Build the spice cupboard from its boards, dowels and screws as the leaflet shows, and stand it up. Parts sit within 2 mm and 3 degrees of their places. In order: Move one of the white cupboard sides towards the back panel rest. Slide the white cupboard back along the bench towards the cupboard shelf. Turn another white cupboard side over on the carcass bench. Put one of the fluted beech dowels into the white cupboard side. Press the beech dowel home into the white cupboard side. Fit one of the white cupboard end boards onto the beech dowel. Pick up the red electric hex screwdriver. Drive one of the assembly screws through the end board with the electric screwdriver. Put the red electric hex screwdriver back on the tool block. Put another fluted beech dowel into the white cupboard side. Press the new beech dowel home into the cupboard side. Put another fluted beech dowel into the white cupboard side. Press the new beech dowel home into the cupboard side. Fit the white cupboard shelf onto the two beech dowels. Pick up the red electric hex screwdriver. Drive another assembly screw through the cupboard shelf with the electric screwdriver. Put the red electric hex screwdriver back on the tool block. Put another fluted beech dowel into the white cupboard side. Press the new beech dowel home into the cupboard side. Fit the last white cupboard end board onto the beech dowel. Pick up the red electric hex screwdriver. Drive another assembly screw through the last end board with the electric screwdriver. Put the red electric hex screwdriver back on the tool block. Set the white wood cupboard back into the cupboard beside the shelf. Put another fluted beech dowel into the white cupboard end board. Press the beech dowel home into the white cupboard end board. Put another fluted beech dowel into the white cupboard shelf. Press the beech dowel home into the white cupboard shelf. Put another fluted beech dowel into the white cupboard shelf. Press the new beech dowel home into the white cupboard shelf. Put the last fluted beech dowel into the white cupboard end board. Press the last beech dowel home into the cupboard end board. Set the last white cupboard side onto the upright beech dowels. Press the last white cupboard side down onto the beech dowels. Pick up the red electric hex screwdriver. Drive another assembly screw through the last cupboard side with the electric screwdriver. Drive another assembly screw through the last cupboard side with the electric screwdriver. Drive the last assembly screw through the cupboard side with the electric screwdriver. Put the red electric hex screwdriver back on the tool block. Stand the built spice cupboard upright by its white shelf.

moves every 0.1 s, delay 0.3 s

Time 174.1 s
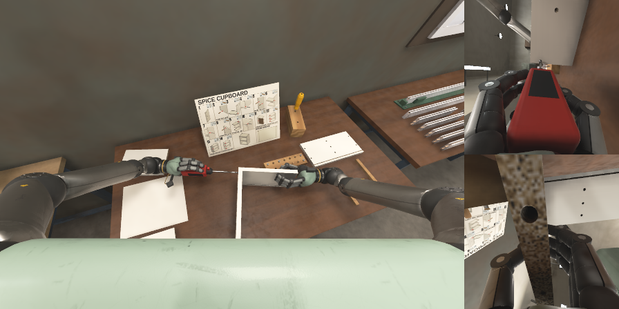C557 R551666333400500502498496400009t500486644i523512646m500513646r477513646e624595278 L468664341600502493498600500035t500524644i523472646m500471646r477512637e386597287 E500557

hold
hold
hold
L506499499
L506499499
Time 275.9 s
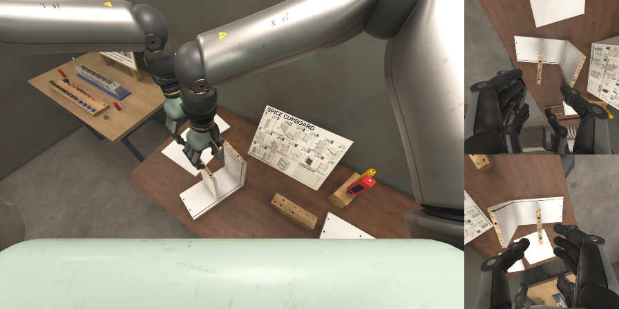C558 R481617326494600498420494440040t500470645i523528646m500528646r477527646e554515320 L466613348513598485581499559063t500541645i523461647m500461647r477461647e403521312 E500557

B498490467
B498486458
B497483450
L503499498 B497481442
B496480435
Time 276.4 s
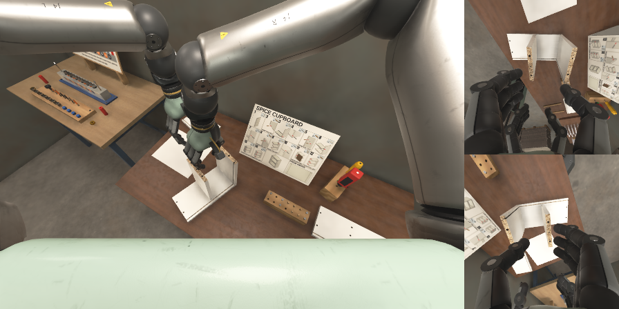C558 R482617326494600498420494440040t500470645i523528646m500528646r477527646e553515321 L467613348513598485581499559063t500541645i523461647m500461647r477461647e402521311 E500557

B495478429
B495476424
B495475423
B495475421
B494475421
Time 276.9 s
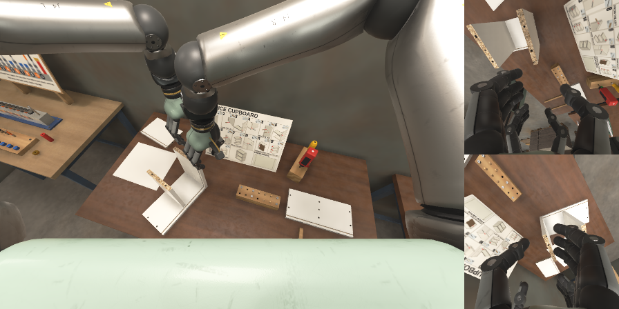C558 R481617326494600498420494440040t500470645i523528646m500528646r477527646e550515321 L467613348513598484581499559063t500541645i523461647m500461647r477461647e400521309 E500557

B495476423
B495476425
B496478431
B496480436
R500499499 B496482443
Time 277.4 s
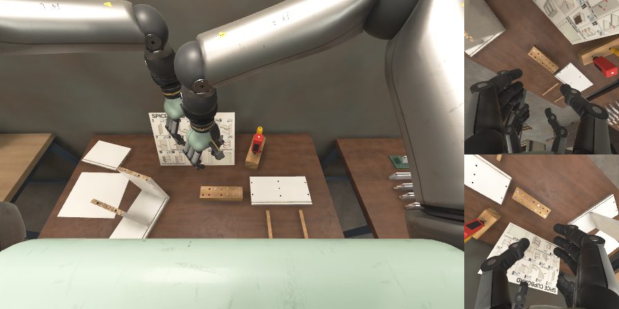C558 R481617326494600498420494440040t500470645i523528646m500528646r477527646e549515321 L466613348513598484581499559063t500541645i523461647m500461647r477461647e398521309 E500557

B497484451
B498487460
B499491470
B499494480
B499497490
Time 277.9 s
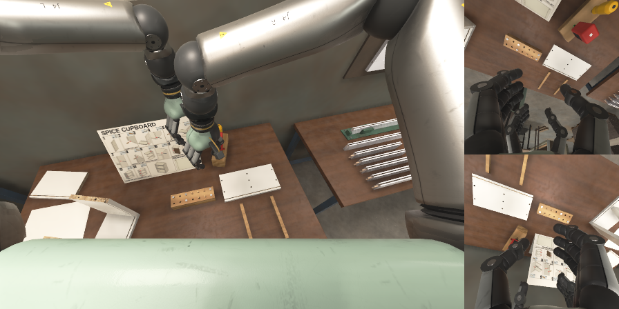C558 R481617326494600498420494440040t500470645i523528646m500528646r477527646e551515321 L466613348512598484581499559063t500541645i523461647m500461647r477461647e400521311 E500557

hold
hold
hold
hold
hold
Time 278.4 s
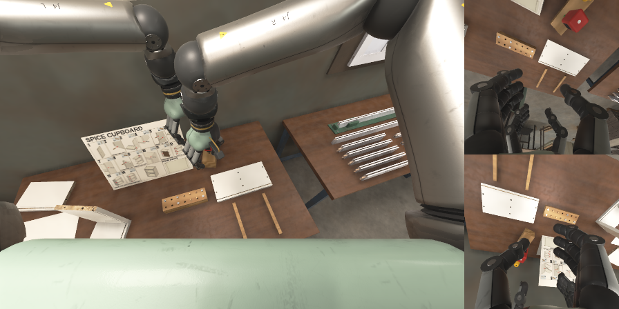C558 R481617326494600498420494440040t500470645i523528646m500528646r477527646e553515320 L466613348512598485581499559063t500541645i523461647m500461647r477461647e403521312 E500557

R513500501501499500500 L503503502500492502500
R524500503502497499500 L503507506499483504500
R537501506503496499500 L503511511499476505500
R548502508503494499500 L504513514499471506500
R556503509504493498500e542494494 L505515514499468506500
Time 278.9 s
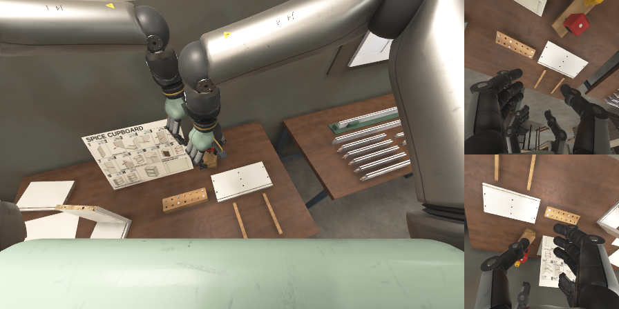C558 R484618327494600499421495439040t500470645i523528646m500528646r477527646e555515320 L467614349512598485576500565063t500541645i523461647m500461647r477461647e403522313 E500557

R559503510505493497500e542493491 L505515514499468506500e514508509
R560503510505493497500e544495489 L503515514499468506500e516503508
R561503510504493497500e545498486 L503514514500467505500e515507508
R561503510504493497500e546499483 L503515514500467505500
R560503510504493497500 L503515514500468505500
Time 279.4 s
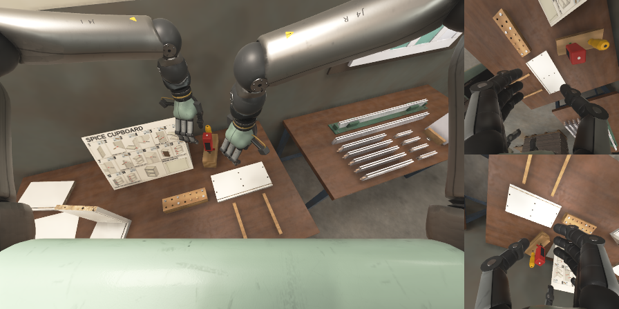C558 R511619332498600506429502430040t500470645i523528646m500528646r477527646e575512317 L468622357509599488529509595063t500541645i523461647m500461647r477461647e408528317 E500557

R559503510504493496500 L503515514501468505500
R560503510505493496500e543512479 L503515514501467505500
R560502510505493496500e546517476 L503514514501467504500
R560503510504493496500e545523474 L503514514501467504500
R561503510504493496500e542525471 L502515514501467504500
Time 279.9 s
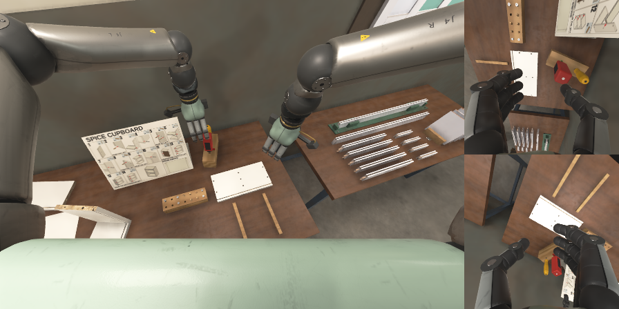C558 R544621339501599513440511421040t500470645i523528646m500528646r477527646e601512308 L469631366506600492467509594063t500541645i523461647m500461647r477461647e415534321 E500557

R559503510504493496500 L502515514501468503500e519511506
R553502509504494496500e529520472 L502515514502468503500e518509505
R545501508503495496500e523522476 L502515514503467503500e518514506
R531501505502496497500 L501515514502468502500e516518505
R519500503502498497500 L501513514502470502500
